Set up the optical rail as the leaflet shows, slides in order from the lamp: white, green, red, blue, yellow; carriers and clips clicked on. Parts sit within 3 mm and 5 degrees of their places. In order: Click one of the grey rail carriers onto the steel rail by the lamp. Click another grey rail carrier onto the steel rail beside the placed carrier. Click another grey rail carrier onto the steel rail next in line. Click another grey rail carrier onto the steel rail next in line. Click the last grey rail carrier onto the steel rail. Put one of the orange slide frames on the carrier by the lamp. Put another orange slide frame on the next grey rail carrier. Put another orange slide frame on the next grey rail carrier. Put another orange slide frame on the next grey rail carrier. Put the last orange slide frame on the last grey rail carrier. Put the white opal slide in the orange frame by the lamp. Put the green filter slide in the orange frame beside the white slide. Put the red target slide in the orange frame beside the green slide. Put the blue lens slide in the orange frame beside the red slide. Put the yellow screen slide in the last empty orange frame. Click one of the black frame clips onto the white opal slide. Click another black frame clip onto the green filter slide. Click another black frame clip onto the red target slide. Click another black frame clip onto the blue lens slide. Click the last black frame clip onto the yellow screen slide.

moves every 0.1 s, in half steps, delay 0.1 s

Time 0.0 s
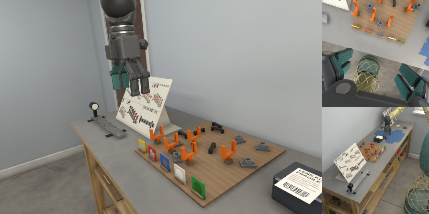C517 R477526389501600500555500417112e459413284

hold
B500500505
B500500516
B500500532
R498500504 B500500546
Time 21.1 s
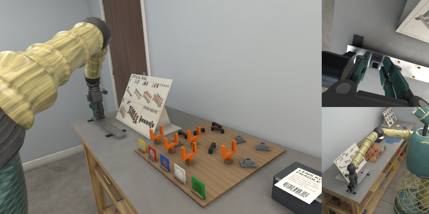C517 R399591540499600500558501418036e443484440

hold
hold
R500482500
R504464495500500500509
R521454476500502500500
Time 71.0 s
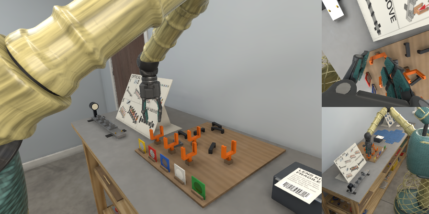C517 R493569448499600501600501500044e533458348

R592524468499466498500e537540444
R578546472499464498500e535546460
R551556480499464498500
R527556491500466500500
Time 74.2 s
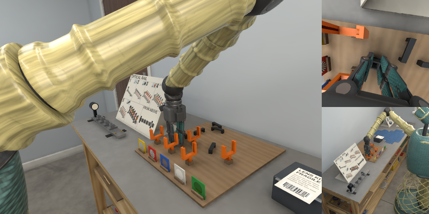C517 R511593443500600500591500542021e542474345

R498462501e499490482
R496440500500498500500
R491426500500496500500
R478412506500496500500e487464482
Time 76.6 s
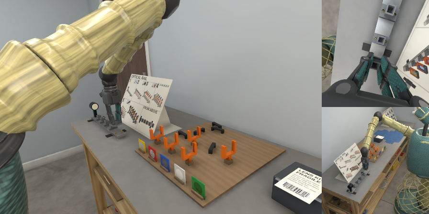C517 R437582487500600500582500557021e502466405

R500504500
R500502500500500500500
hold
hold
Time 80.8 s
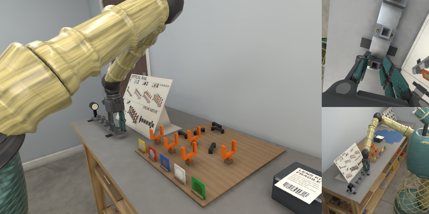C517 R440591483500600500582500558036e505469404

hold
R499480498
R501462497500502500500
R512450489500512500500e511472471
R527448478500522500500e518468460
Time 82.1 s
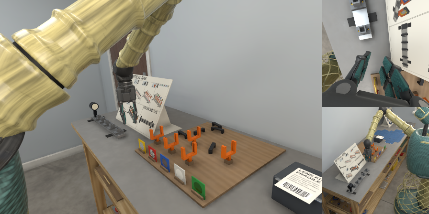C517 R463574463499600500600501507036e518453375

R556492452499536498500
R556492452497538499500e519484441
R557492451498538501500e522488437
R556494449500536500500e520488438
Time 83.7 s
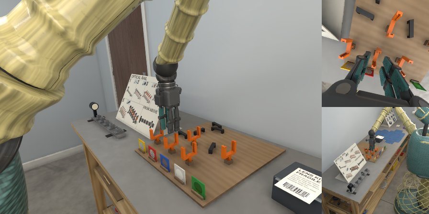C517 R504572428500600501555500417036e527444333

R500500500
hold
R500502500
R499514498e506510503
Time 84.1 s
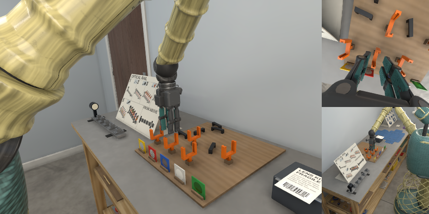C517 R505572428500600500555500417036e527444333

R501528497
R501542497500502500500
R499550498
R499550498e509520527
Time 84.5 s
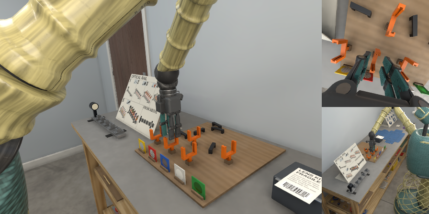C517 R505581427500600500555500416036e529447338

R500542500500500500500e510520522
R500530500e507514517
R498518501
R497508499
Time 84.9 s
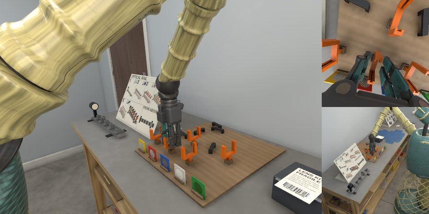C517 R505589427500600500555500416036e530451342

hold
hold
R500500500500500500464
hold
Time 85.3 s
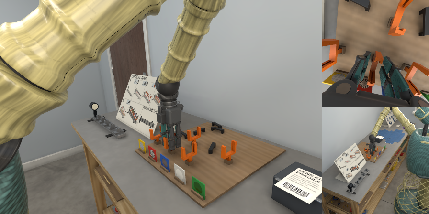C517 R505589427500600500555500416034e530451342

hold
hold
hold
hold
R500488500
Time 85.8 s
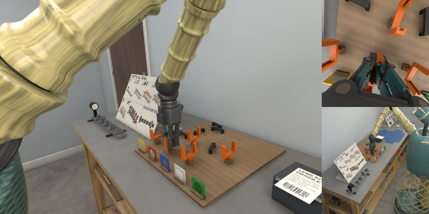C517 R505589427500600500555500416013e530451342

R500474500
R498456501
R495440503e492480470
R486422512e488476470
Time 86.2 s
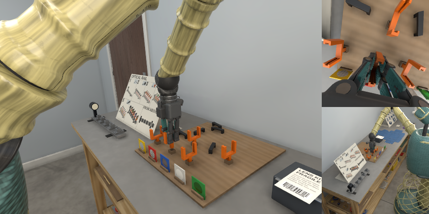C517 R505580427500600500555500416013e529447337

R475414526e479470484
R458424547e471468519
R441442566e465470552
R431466576e463478576
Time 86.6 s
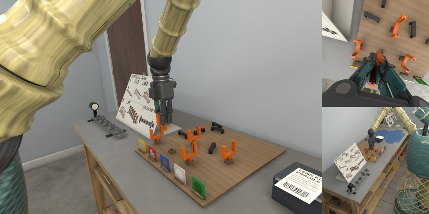C517 R496563437500600500555500416013e523440340

R427486578e462486586
R425498579501498502500e460494592
R424506580e458500593
R424510580e458504593
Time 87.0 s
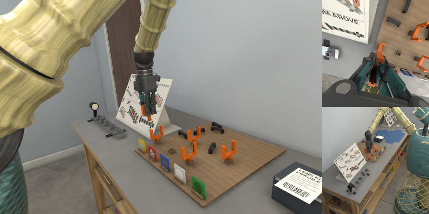C517 R480562454500600499555499417013e513438360

R422510581e457508591
R425510582e454512588
R425512582e450516586
R425510579e450518582
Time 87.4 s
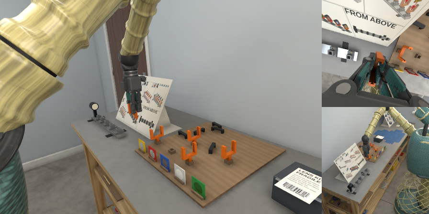C517 R463564472500600499555499417013e503440381

R424510580e449520580
R425510582503498501500e448522578
R425512582e444526576
R424512580e442530572
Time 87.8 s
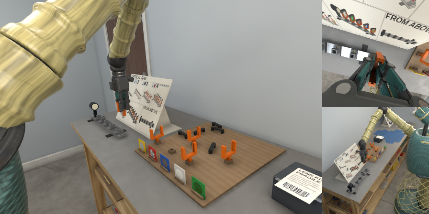C517 R446566490500600499556500417013e491445398

R425512579e441532570
R426508581e442534568
R425510582e439540567
R426512581
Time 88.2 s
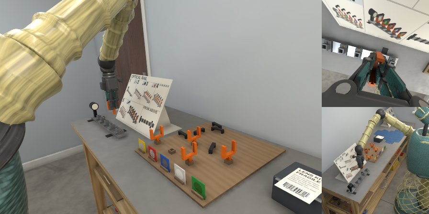C517 R429568507499600499556500417013e477453414

R425512582
R424512580e432550559
R425512579503498501500
R432514578
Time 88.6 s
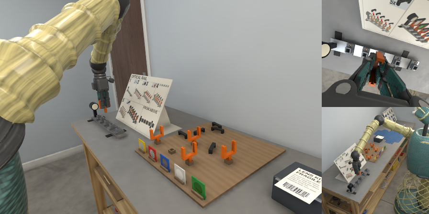C517 R413571525499600499557500418013e462464427

R436514573
R446514558e444552539
R458514544
R477514529
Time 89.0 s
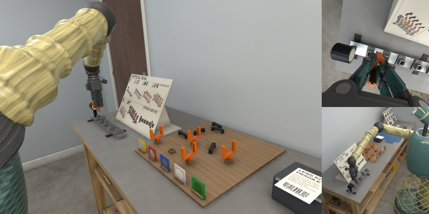C517 R400574538499600499557500418013e448475436

R489512513
R497506506
R501504502
hold
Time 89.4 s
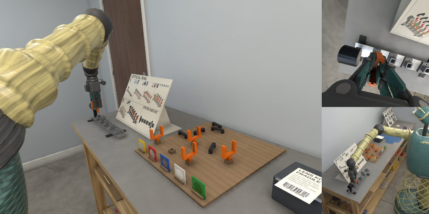C517 R399576540499600500557501418013e446478437

hold
R499500498
hold
hold
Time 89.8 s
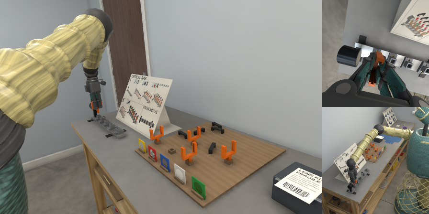C517 R399576540499600500557501418013e446478437

R500508500497498499500
R498518501495498496500
R498520501
R498518501
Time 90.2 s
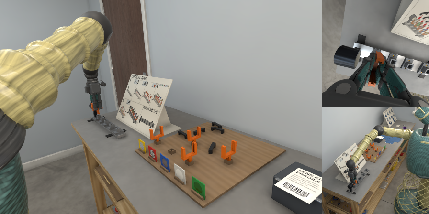C517 R398579540501600498558498418013e444480438

R502516499
R501518497
R499518498
R498516501
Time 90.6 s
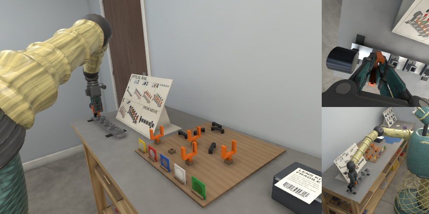C517 R399583540501600498558498418013e444482439

R500508500
hold
hold
R500500500500500500516
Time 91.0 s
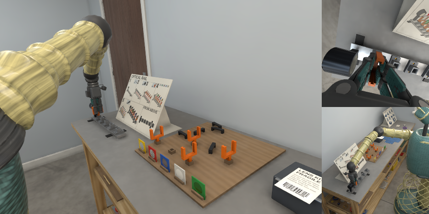C517 R399584540501600498558498418013e444483439

hold
R500498500
hold
hold
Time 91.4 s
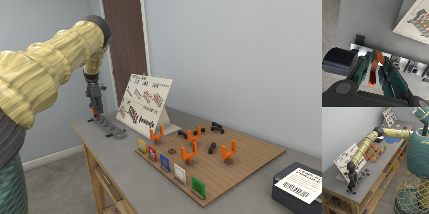C517 R399584540501600498558498418030e444482439

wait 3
R499480498
R499458498e506482494
R502436499e507472489
R504422495500500500506e507460484
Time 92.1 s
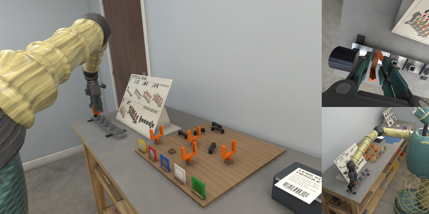C517 R399578540501600498558498418030e445478437

R517412481e519442473
R530410464e536428461
R548428443e557424451
R561452426e571428443
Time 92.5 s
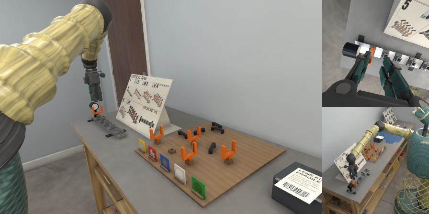C517 R403559534501600499558499418036e453463429

R569476419e577438440
R570492417e574448440
R572502416498502501500e572454441
R572508416e570462442
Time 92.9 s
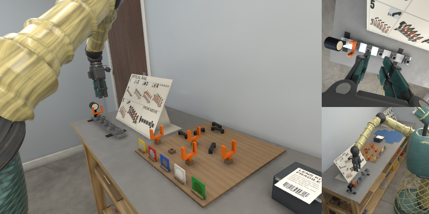C517 R418555517501600499558499418036e469450415

R572512413e569466440
R571512414e566470437
R570512417e563474437
R571512414e562476435
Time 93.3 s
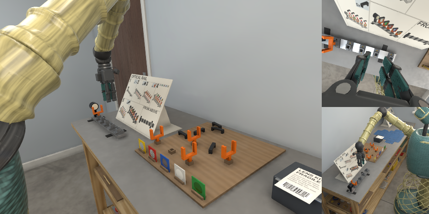C517 R434557498500600499557499418036e484443401

R572512416e560480431
R570510417e557482431
R572512416e556484429
R571510418500502500500e555486427
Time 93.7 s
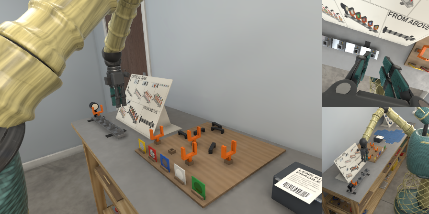C517 R450560479500600499557499418036e497439386

R574512419e554492425
R577512422e552496426
R581512428e552502426
R585510435e552506426
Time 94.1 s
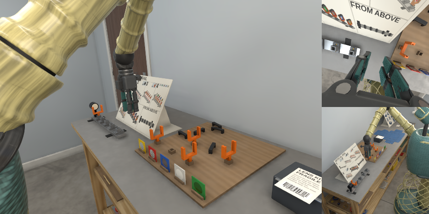C517 R467562462500600500556500417036e509438369

R591512441e551512427
R595512448e547516429
R597510456e546520435
R602510465e543524439
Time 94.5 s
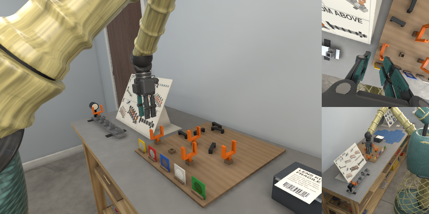C517 R487565449500600500556500417036e520442352

R606510472500502500500e540528445
R606512476e538530449
R604512480e534530458
R599514483e529530465
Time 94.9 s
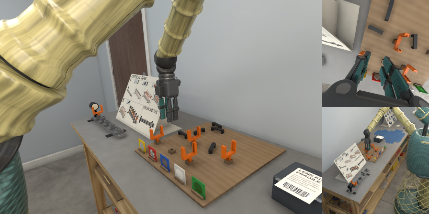C517 R511568442499600500556500417036e529449340

R582514486e522526474
R563514489e517520481
R540514493e510514494
R520512498e506508499
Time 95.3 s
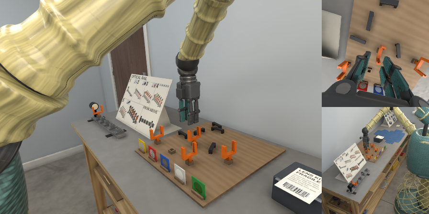C517 R527571439499600500556500417036e534454335

R507506501
hold
R500498500
hold
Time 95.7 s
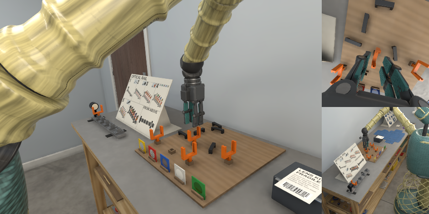C517 R529572439500600500556500417036e534454335

hold
hold
R497500502
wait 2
R498498501
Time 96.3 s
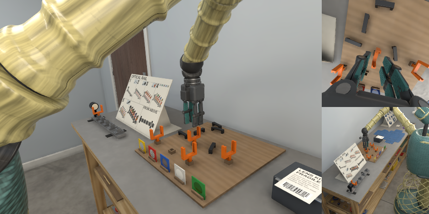C517 R529572439500600500556500417036e534454336

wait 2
R499512498
R501528497500502500500
R501544497
R501552497e510522517
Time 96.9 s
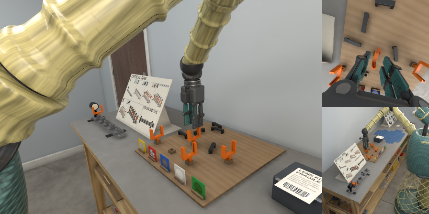C517 R529576439500600500555500416035e534456338

R499552498e510524517
R499544498e507518517
R497530499
R498518501
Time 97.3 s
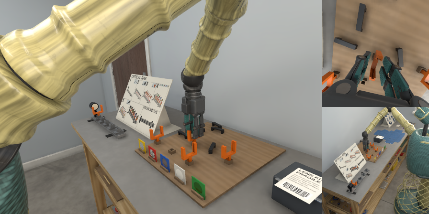C517 R529587439500600499555500416036e536460342

hold
hold
R500498500500500500464
hold
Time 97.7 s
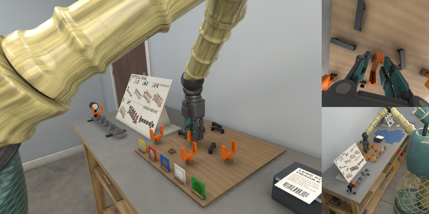C517 R529589439500600500555500416036e536460342

hold
hold
hold
hold
R497490499
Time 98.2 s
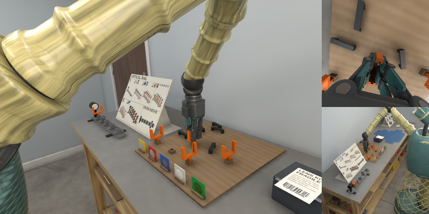C517 R529589439500600499555500416013e536460342

R497476499
R498456501
R495438503e492480474
R482420505e489472472
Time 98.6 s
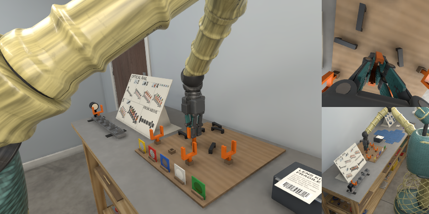C517 R529582439500600500555500416013e535457339

R466412510500500500500e480462481
R440422520e471456502
R416444527e466460526
R401466533e465464543
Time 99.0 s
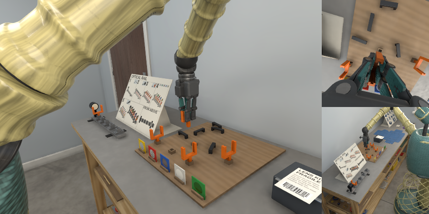C517 R519565442500600500555500416013e529448339

R397484533e465470552
R396498532e465476559
R395504534501498502500e461480566
R394508535e460484567
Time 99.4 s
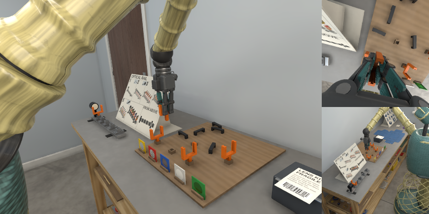C517 R497562449500600500555499417013e520441352

R394510535e457486570
R395510539e454488572
R398510544e451494576
R402510551e449498580
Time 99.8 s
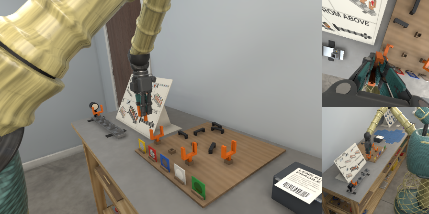C517 R473564458500600500556500417013e509438368

R405510556499500503500e447502581
R408510564e445510582
R412510568e446514579
R418510574e445520577
